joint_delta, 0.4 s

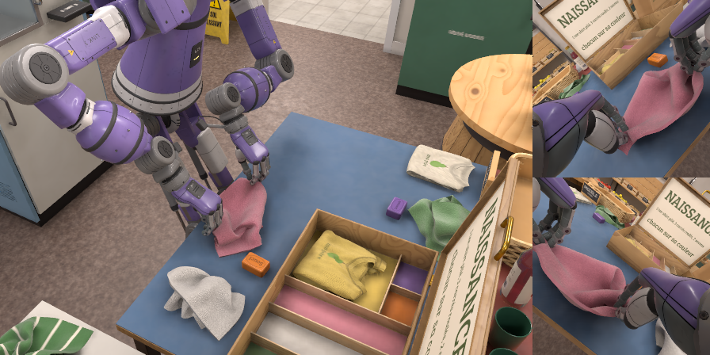R joints 45 96 -85 127 -15 -28 99, 291 -361 846, 3 0 -100, 99 10 3, 0, tips 16 48 121, 22 59 126, 4 44 121, -13 48 122. L joints 52 -2 -86 103 -3 -96 73, 305 -172 853, 0 0 -100, -97 25 0, 0, tips 15 -44 122, 22 -59 125, 3 -58 125, -13 -52 122. Torso joints 486. Base. Camera 765 -1006 1699, -33 67 -66, 89 45 0

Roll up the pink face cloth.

R490531555525631517393500t505531480i497470486m500497498r500500500 L523489502514522458518500t507465478i498526488m501513494r500500500
